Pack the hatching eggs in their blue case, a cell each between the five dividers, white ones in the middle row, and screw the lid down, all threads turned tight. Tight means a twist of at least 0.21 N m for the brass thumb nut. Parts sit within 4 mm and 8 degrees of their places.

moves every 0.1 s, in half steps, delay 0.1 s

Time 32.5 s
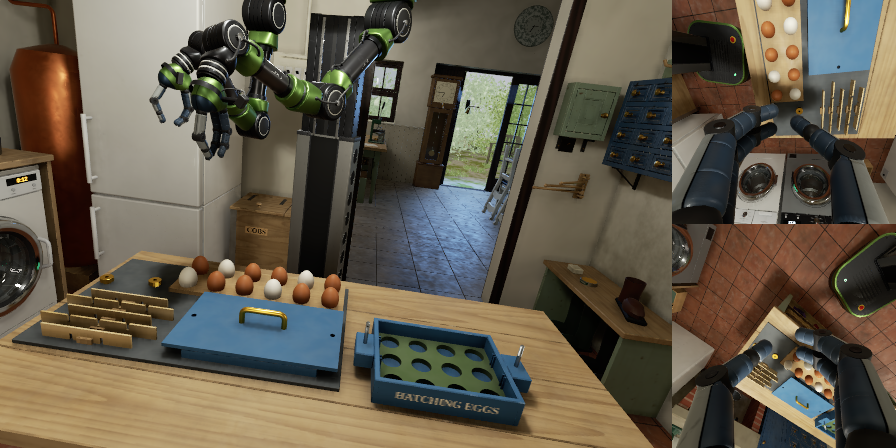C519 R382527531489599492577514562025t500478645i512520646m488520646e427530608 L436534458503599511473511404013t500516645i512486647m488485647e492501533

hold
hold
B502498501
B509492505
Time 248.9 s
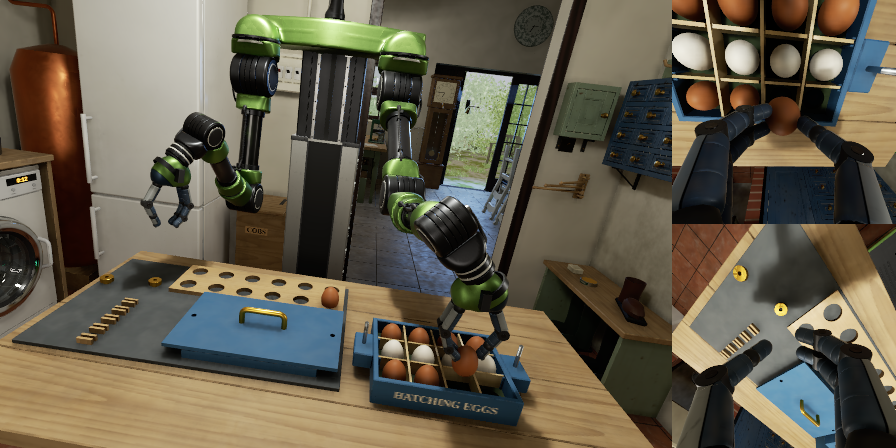C519 R407579462491599489563514576025t500478645i512520646m488520646e435583546 L570596386507600500599493489027t500523645i512479646m488478647e548551474

hold
L498518502498500500500
L498536502
L497550504
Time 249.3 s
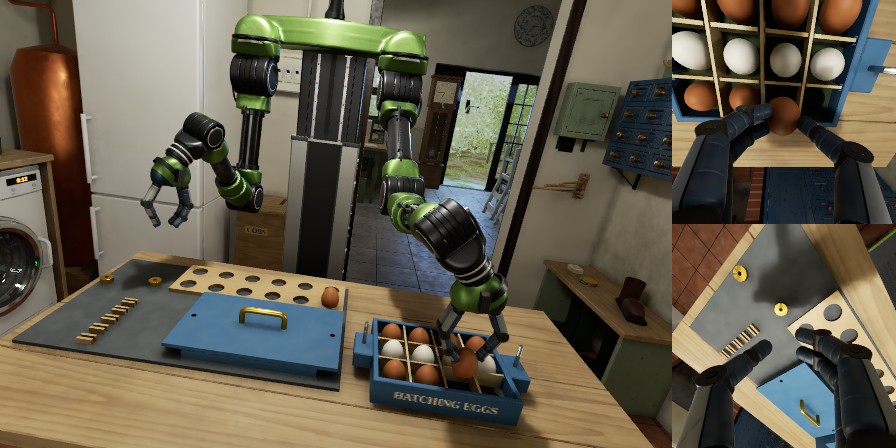C519 R407579462491599489563514576025t500478645i512520646m488520646e435583546 L570598386507600499599493489027t500523645i512479646m488478647e548551474

L500550502
L500544502
L500538502
L500524502
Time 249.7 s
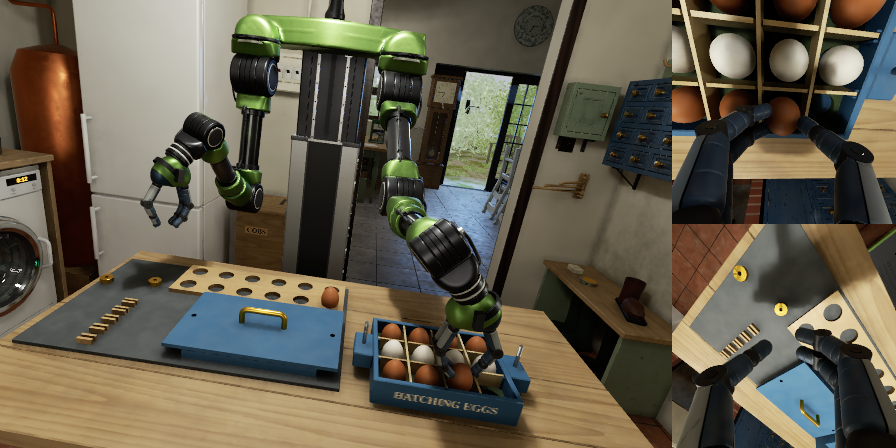C519 R407579462491599489563514576025t500478645i512520646m488520646e435583546 L570607386507600499599493489027t500523645i512479646m488478647e548552475

hold
hold
hold
L499500504t500494498i500504499m500506498
Lt500498500i500501500m500502500
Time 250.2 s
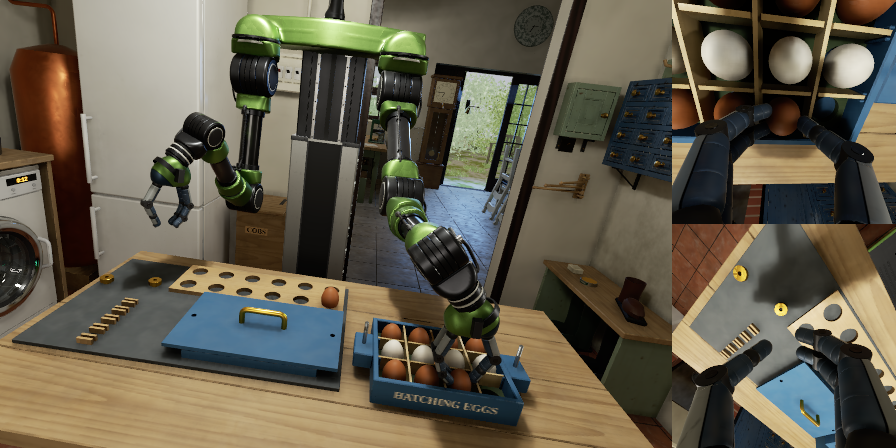C519 R407579462491599489563514576025t500478645i512520646m488520646e435583546 L570609386507600499599493489027t500523645i512479646m488478647e548552475

L500500502t500501500i500499500m500499500
L500496502t500502500i500498500m500498500
L500478502t500502500i500497500m500497500
L497452504
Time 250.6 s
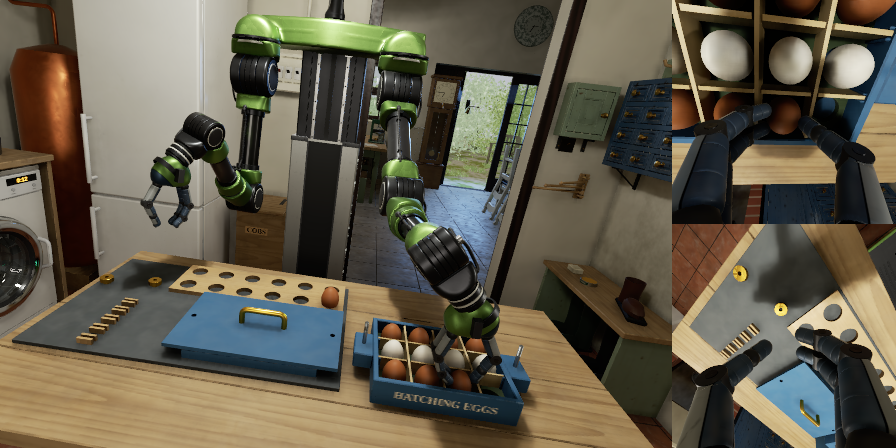C519 R407579462491599489563514576025t500478645i512520646m488520646e435583546 L570608386507600499599493489031t500525645i512477646m488477647e548552475

L489422514500504500500t500501500m500498500
L478406528500508500500i500499500
L455412554500518500500t500501500i500499500
L431430580500526500500
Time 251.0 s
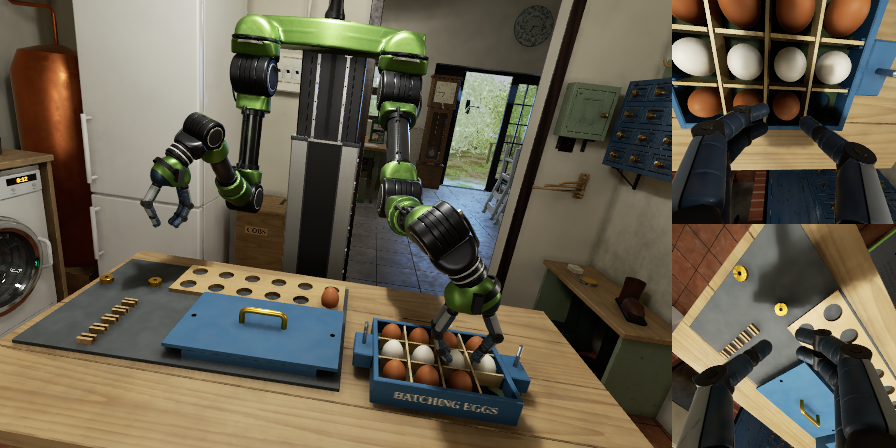C519 R407579462491599490563514576025t500478645i512520646m488520646e435583546 L567595389507600498599493485034t500526645i512475647m488475647e546556478

L413454601502534500500
L402474615502538498500
L396488622502540498500
L394496624502540500500
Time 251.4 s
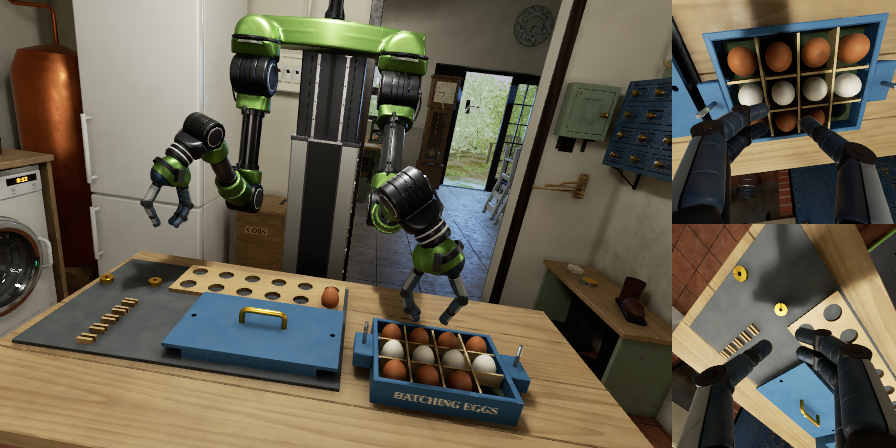C519 R407579462491599490563514576025t500478645i512520646m488520646e435583546 L552589406507600497594492466034t500526645i512475647m488475647e541568493

L392500625502540500500
L392502625502542500500
L392502625502542500500
L394502624502542500500
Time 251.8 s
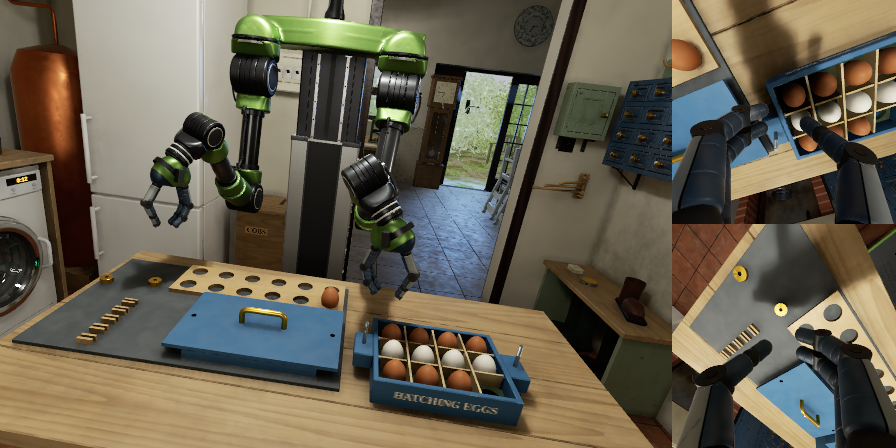C519 R407579462491599490563514576025t500478645i512520646m488520646e435583545 L534589426506600495583492445034t500526645i512475647m488475647e537576511

L397506618502540500500
L404512614502538500500
L415524599502532500500
L428538584502528502500
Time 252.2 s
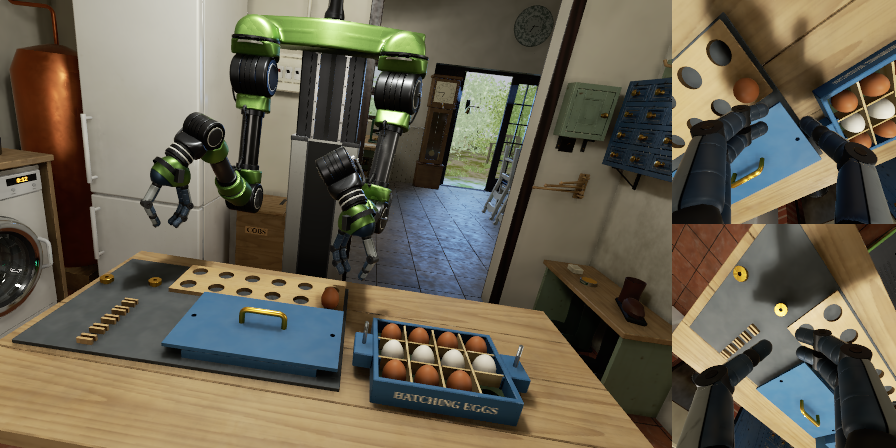C519 R407579462491599489563514576025t500478645i512520646m488520646e435583545 L518590445506600494569492428034t500526645i512475647m488475647e537581526

L452550556502518502500
L473554531500510502500
L489542514
L496524507500502500500
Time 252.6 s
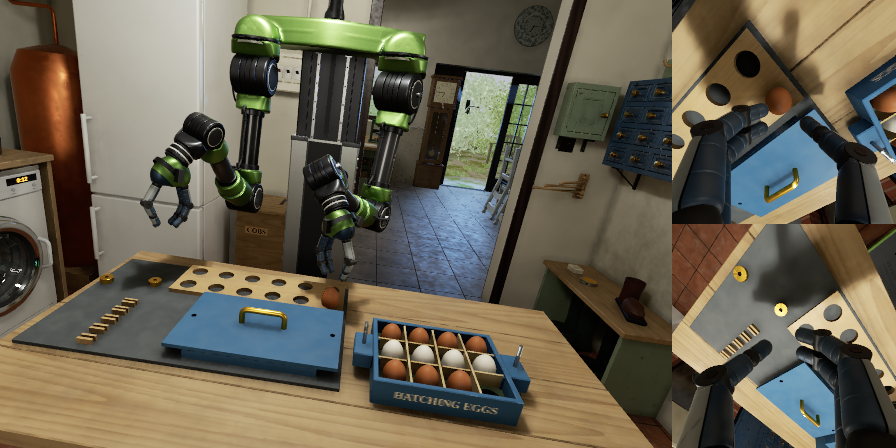C519 R407579462491599489563514576025t500478645i512520646m488520646e435583545 L511599452505600494563492423034t500526645i512475647m488475647e540582534

hold
hold
hold
L500514500t500504500i500496500m500496500
L500528500502500502500
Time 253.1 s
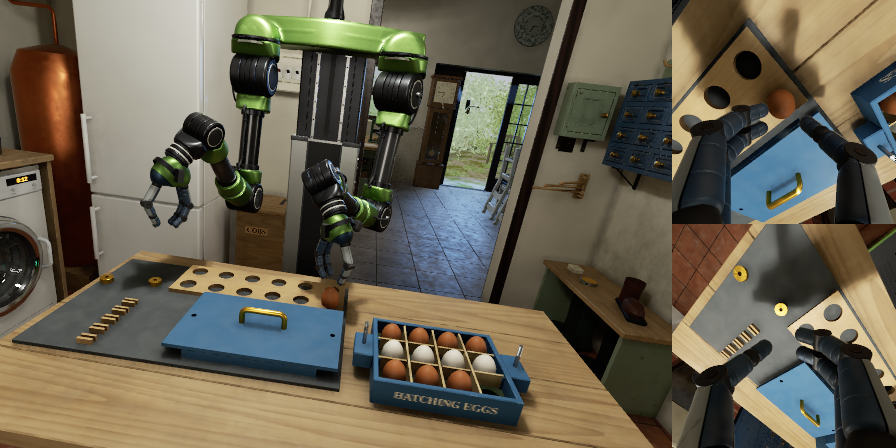C519 R407579462491599489563514576025t500478645i512520646m488520646e435583545 L511600452505600494563492423035t500526645i512475647m488475647e540582535

L500538500
L500540502
L502536502
L502532502500502500500
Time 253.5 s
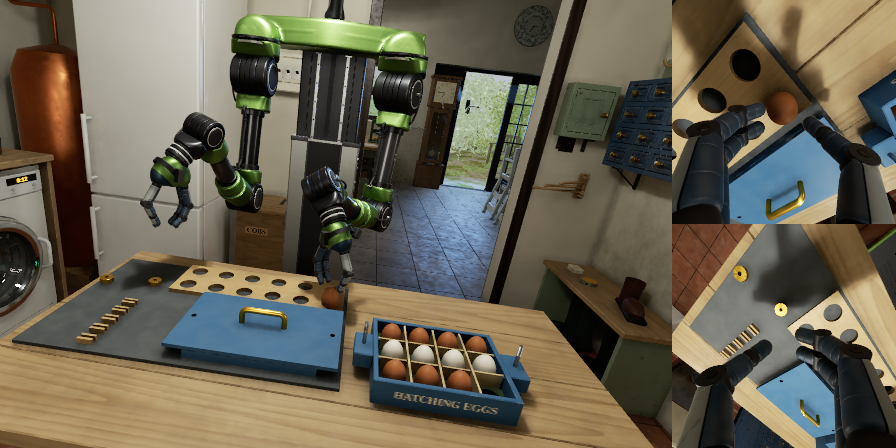C519 R407579462491599489563514576025t500478645i512520646m488520646e435583545 L511606452504600495563494423042t500530645i512471647m488471647e541583536

L502520502
hold
hold
hold
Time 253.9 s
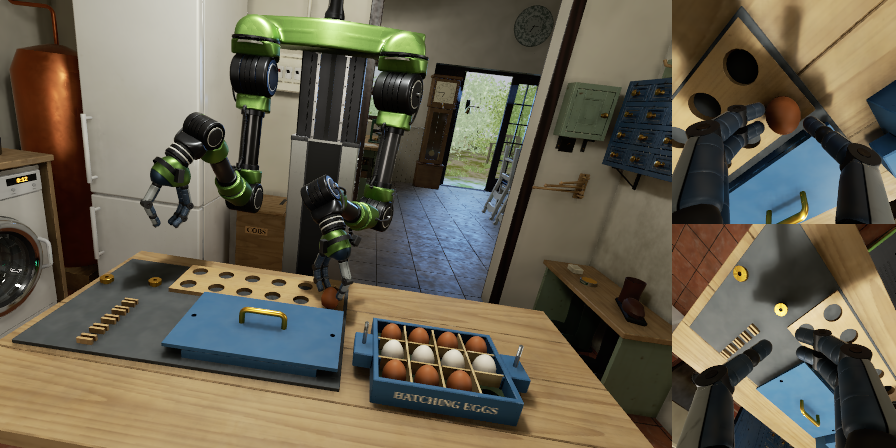C519 R407579462491599489563514576025t500478645i512520646m488520646e435583545 L511609452504600495562494422042t500530645i512471647m488471647e542583537

hold
L500500502t500495500i500505500m500505500
L500502502
Lt500495500i500505500m500505500
Lt500495500i500505500m500505500
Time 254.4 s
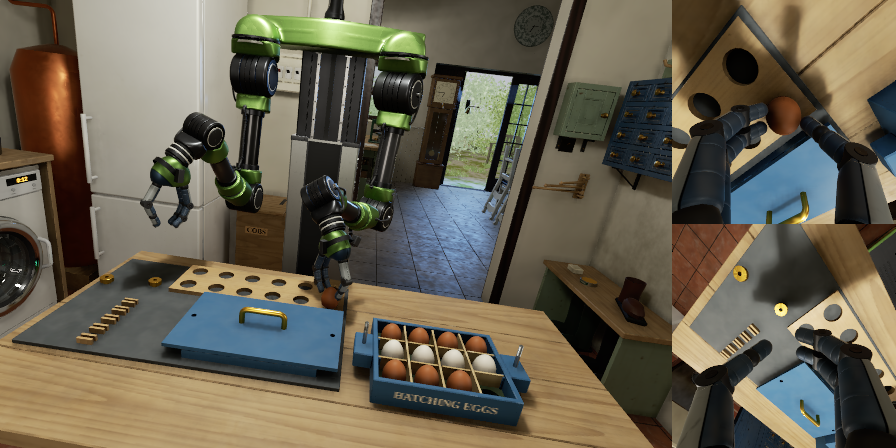C519 R407579462491599489563514576025t500478645i512520646m488520646e435583545 L511610452504600495562494422033t500526645i512475647m488475647e542583537

Lt500495500i500505500m500505500
Lt500495500i500505500m500505500
Lt500501500i500505500m500501500
Lt500497499i500502499m500503499
Lt500493497i500504498m500505498
L502496500t500490497i500504498m500506498
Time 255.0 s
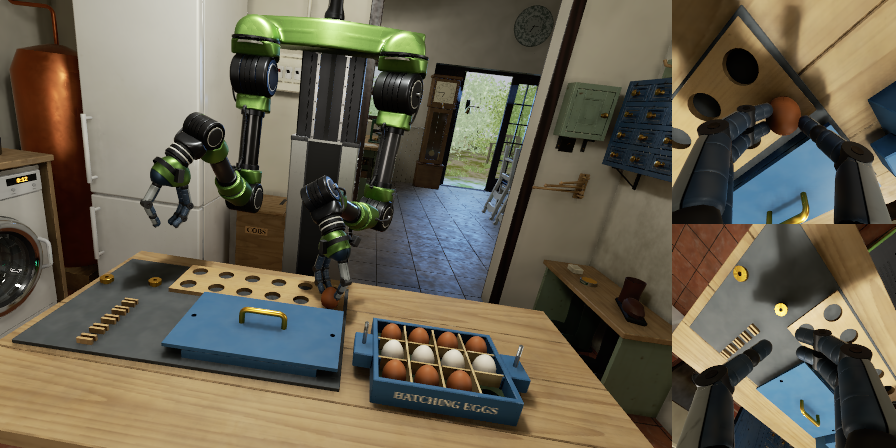C519 R407579462491599489563514576025t500478645i512520646m488520646e435583545 L511610452504600495562494422028t500524646i512480647m488478647e542583537

L502476500t500493498i500503499m500505499
L504450499i500504499
L514422491500496500500
L529406477500490500500i500505499m500506498
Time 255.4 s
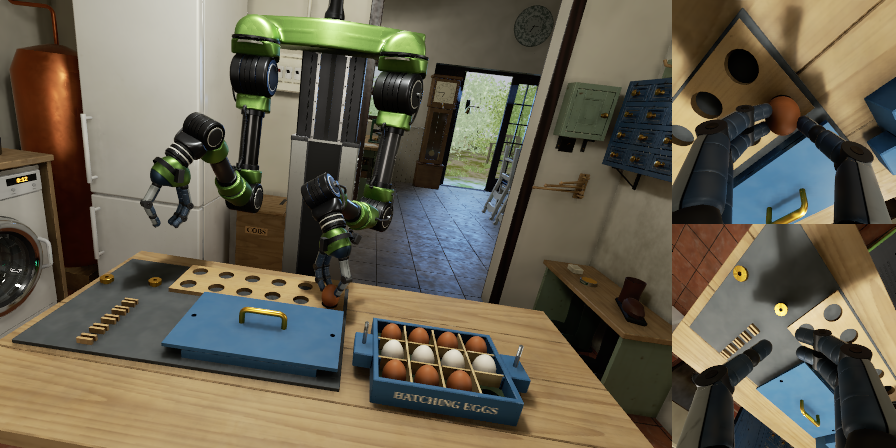C519 R407579462491599489563514576025t500478645i512520646m488520646e435583545 L511605452504600495562494422027t500522645i512479647m488478647e541583535

L552408451500482500500t500493498i500506498
L577426430500476500500t500492498m500508498
L599450411500470500500i500507498
L611470402500468500500
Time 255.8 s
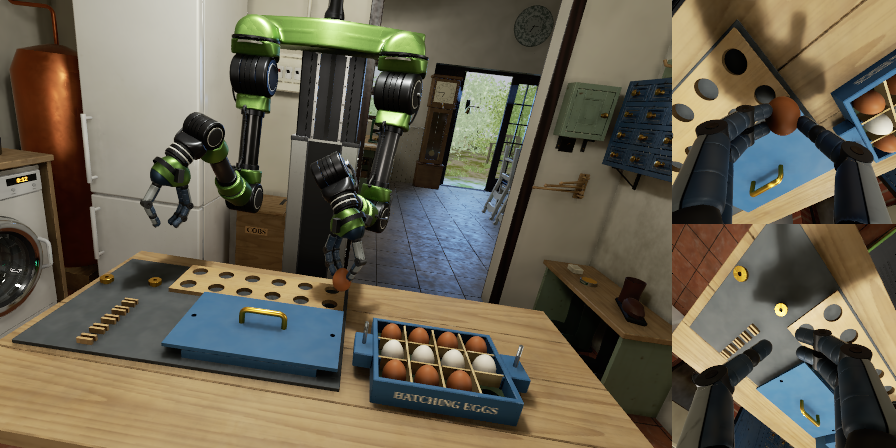C519 R407580462491599489563514576025t500478645i512520646m488520646e435583545 L520591443504600496570494429026t500522645i512479646m488478647e537580524

L618484397500466498500i500506498
L621492393498464498500
L621496391498464498500
L622498389498462500500
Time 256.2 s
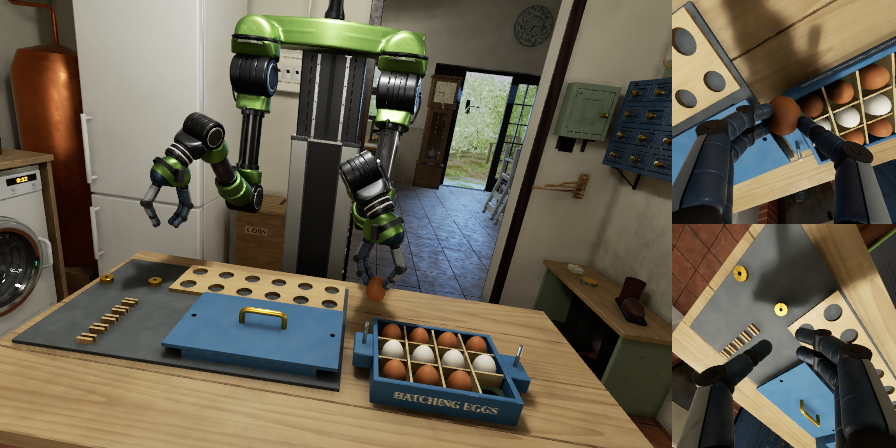C519 R407579462491599489563514576025t500478645i512520646m488520646e435583545 L539589426505600497583494444026t500522645i512479646m488478647e539576509

L622498389498462500500
L624498390498462500500
L623500392498464498500
L621500391498464498500
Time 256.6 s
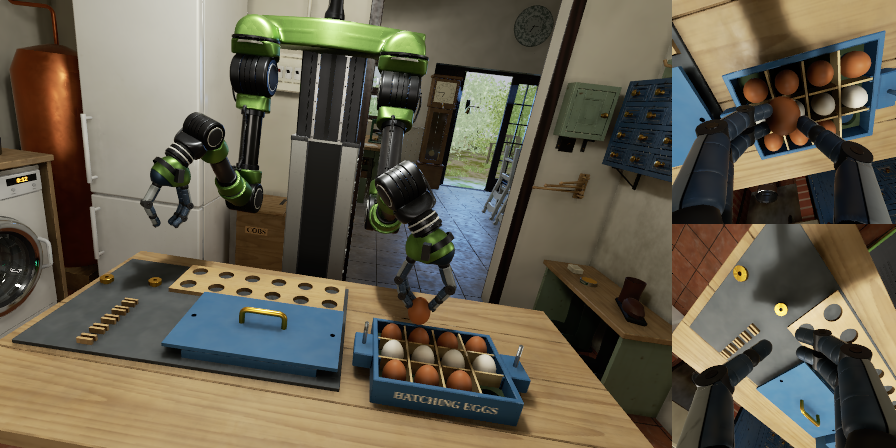C519 R407579462491599489563514576025t500478645i512520646m488520646e435583546 L559589407505600499593495463026t500522645i512479646m488478647e545567492

L616502397498464498500
L609506403498466500500
L589516420498472500500
L567528440498480500500
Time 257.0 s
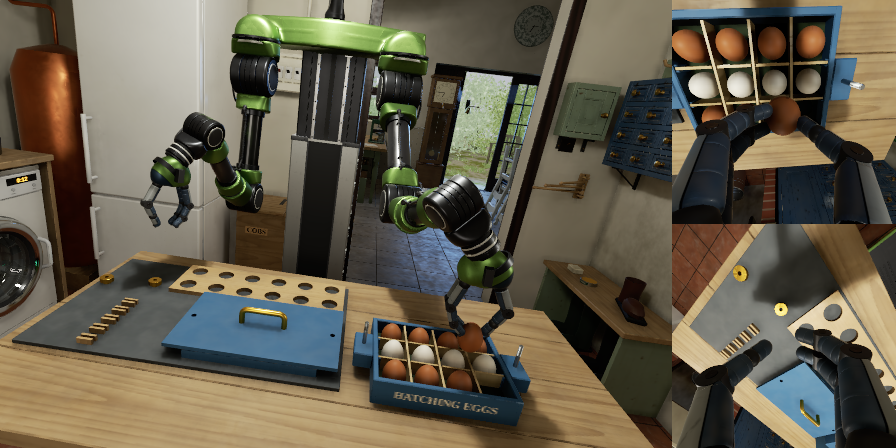C519 R407579462491599489563514576025t500478645i512520646m488520646e435583546 L578590390506600500598494482026t500522645i512479646m488478647e553553476

L540538465
L518540483
L503528496
hold
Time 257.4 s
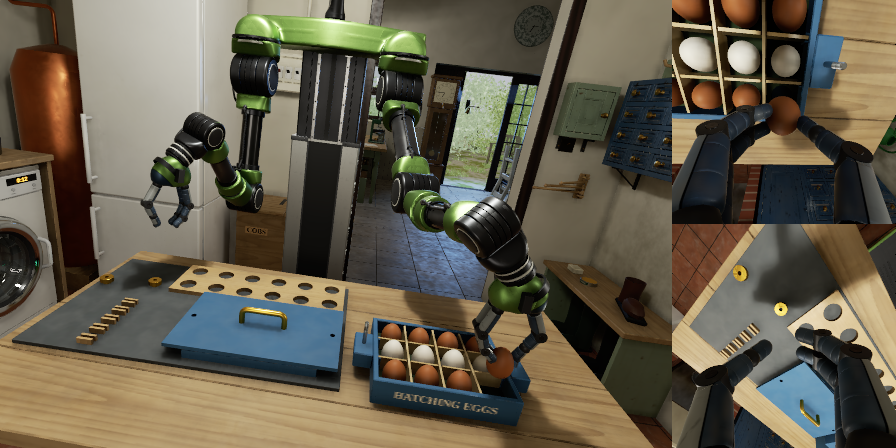C519 R407579462491599489563514576025t500478645i512520646m488520646e435583546 L585596384506600500599494489026t500522645i512479646m488478647e555548472

L498504502498498500500
hold
hold
hold
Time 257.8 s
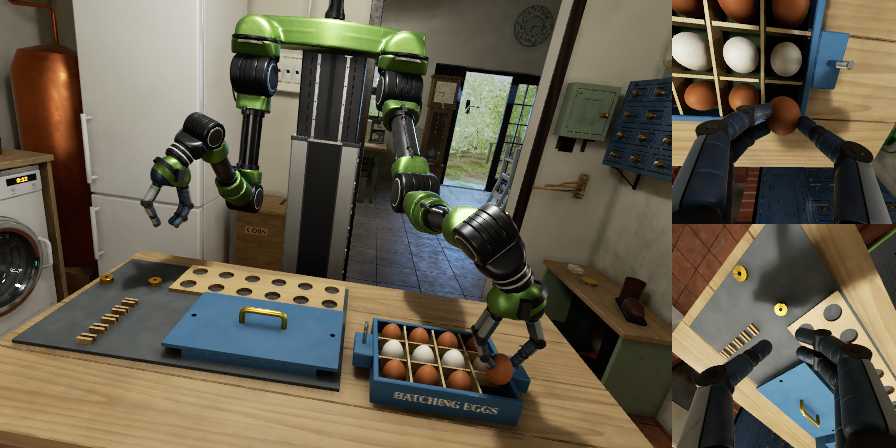C519 R407579462491599489563514576025t500478645i512520646m488520646e435583546 L585597384506600500599494489026t500522645i512479646m488478647e555548472

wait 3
L499496504
hold
hold
L499498504
hold
hold
L501516504
L501534504498500498500
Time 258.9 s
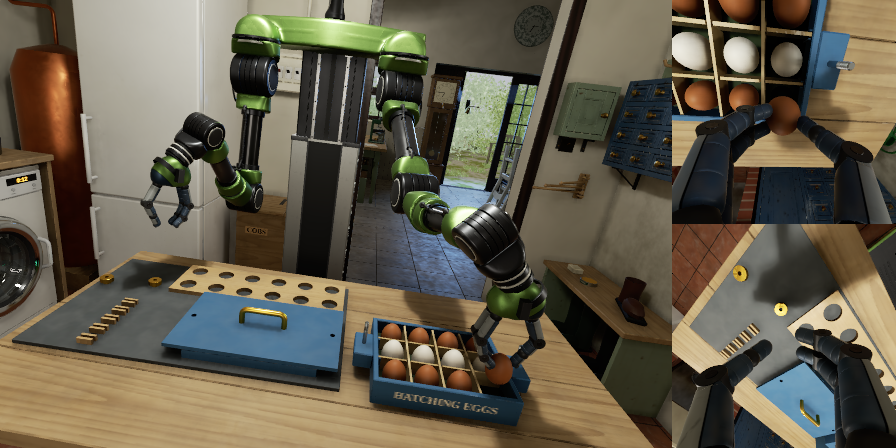C519 R407579462491599489563514576025t500478645i512520646m488520646e435583546 L585597384506600500599494490026t500522645i512479646m488478647e555548472

L503546505
L501546504
L501542504
L499536504
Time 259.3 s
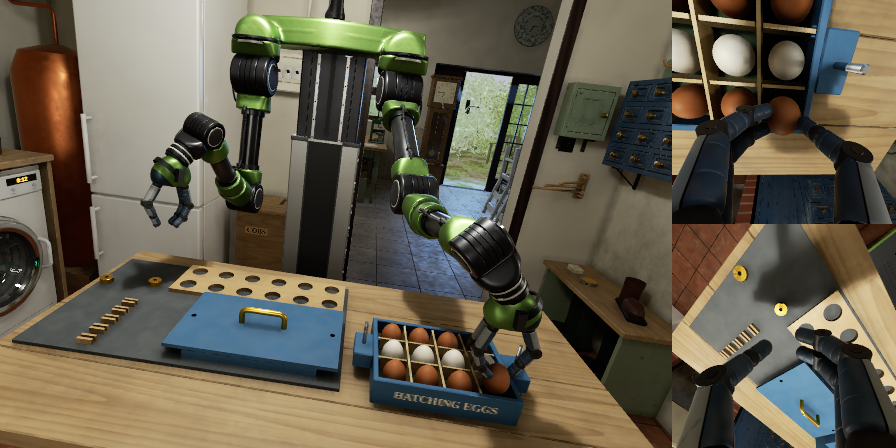C519 R407579462491599489563514576025t500478645i512520646m488520646e435583546 L586605384507600499599493490026t500522645i512479646m488478647e555549473

L500522502
L500510502
hold
hold
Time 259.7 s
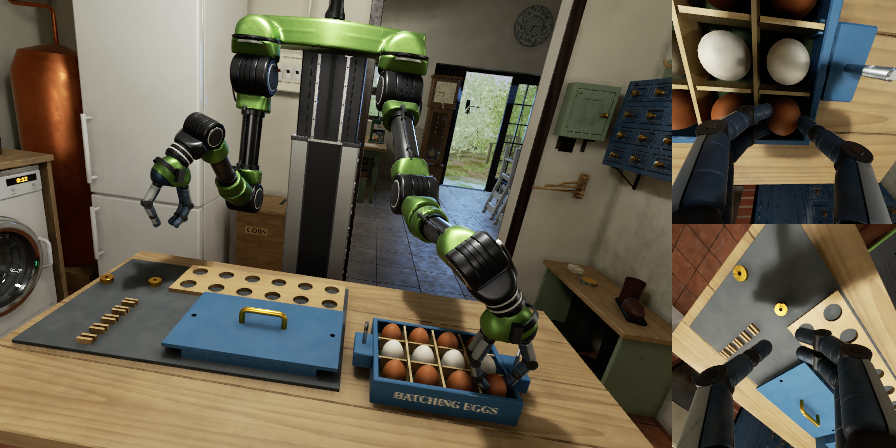C519 R407579462491599489563514576025t500478645i512520646m488520646e435583546 L586609384507600499599493490026t500522645i512479646m488478647e555549473

R518500489500496498500 L500500502t500494499i500504499m500506498
R542502476503490496500 Lt500498500i500501500m500502500
R572506455505482495500 L500500502t500501500i500499500m500499500
R597508440507474495500 L500496502t500502500i500498500m500498500
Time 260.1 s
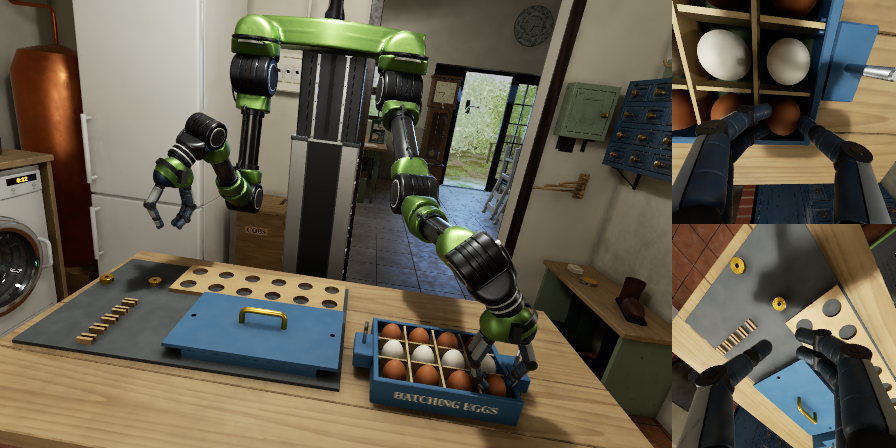C519 R412580458493599490560512579025t500478645i512520646m488520646e435582543 L586609384507600499599493490028t500522645i512478647m488477647e555549473

R617510425509468494500 L500478502t500503500i500498500m500498500
R628510417509466494500 L499452504500502500500
R633510416511466494500 L496420509500504500500m500498500
R635510416511466494500 L491400523500510500500i500499500
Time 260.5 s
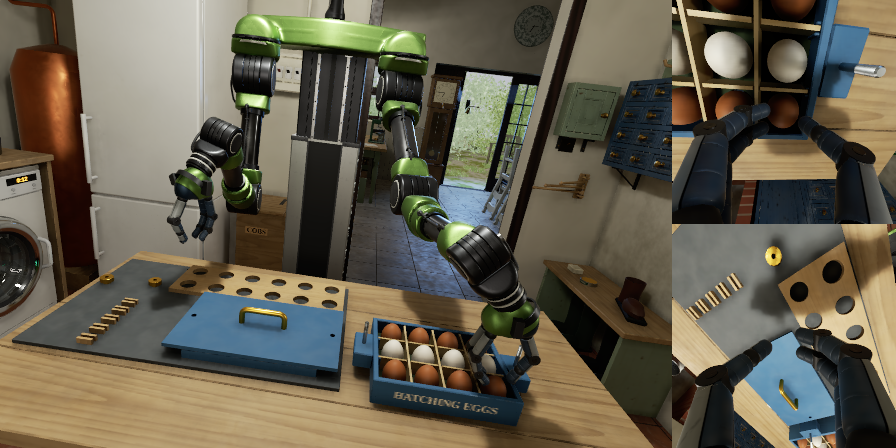C519 R433582445497600496545506589025t500478645i512520646m488520646e438580531 L586603384507600499599493489032t500525645i512477647m488476647e555550473

R637510417511466494500 L478396551500522498500i500499500m500499499
R637510415512464492500 L464408581500534498500i500499500m500500499
R635510415511464494500 L452428611501546496500
R633512416511466494500 L444448630501556496500
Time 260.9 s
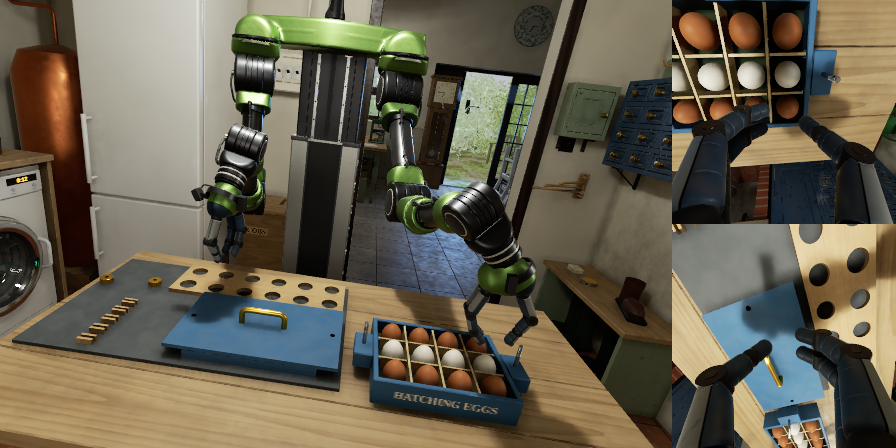C519 R455584430500600503526497596025t500478645i512520646m488520646e445575517 L581587395508600497596492473033t500525645i512476647m488475646e552560483

R621520424509468496500 L437466643499562496500
R605530433507474495500 L436476648499566496500
R572542455505482497500 L433484652499566496500t500501500
R540548475 L433486652499566496500
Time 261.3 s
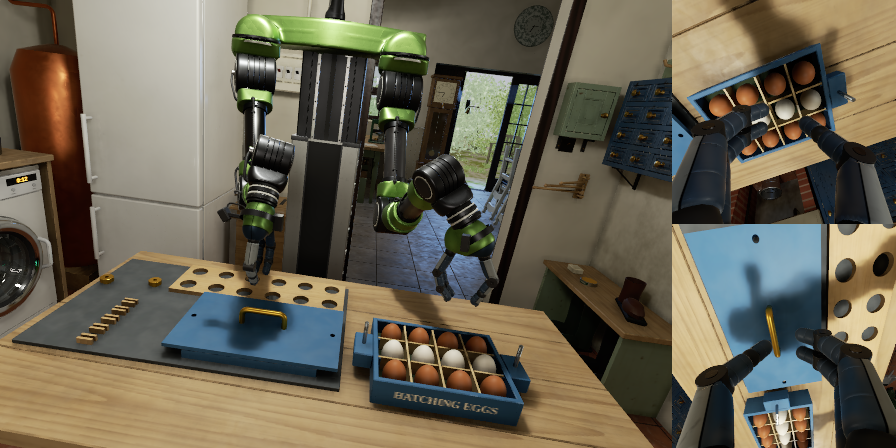C519 R474589419500600509510491599025t500478645i512520646m488521646e452568507 L571582418509599493580489441033t500525645i512475647m488475646e549575506

R514538491500496498500 L435488646499564496500
R502522498 L438488637499560496500
L451490613498550498500
L463492584500538498500
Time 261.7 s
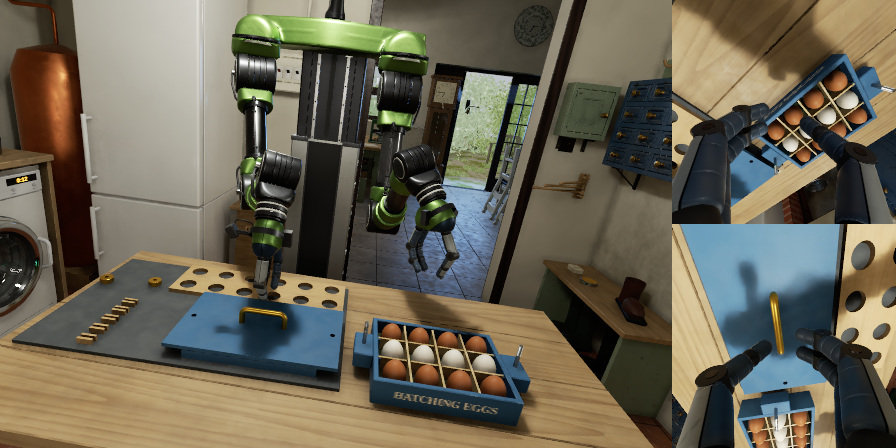C519 R476593418501600509509491599025t500478645i512520646m488521646e453568507 L561580440508599488555486418034t500526645i512475647m488475646e547582529

L478496551500524500500
hold
hold
hold
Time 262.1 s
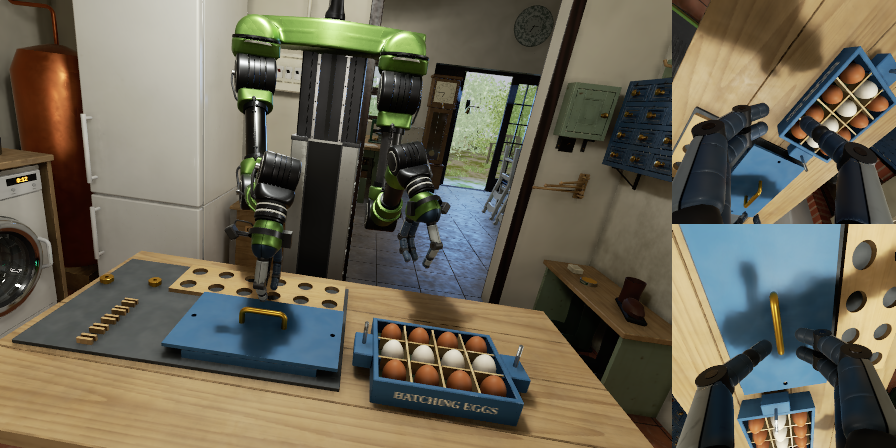C519 R476594417501600509509491599025t500478645i512520646m488521646e453568507 L558580446507599487547485413034t500526645i512475647m488475646e547583535

hold
hold
R500498502
hold
R498498502
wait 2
R496514501
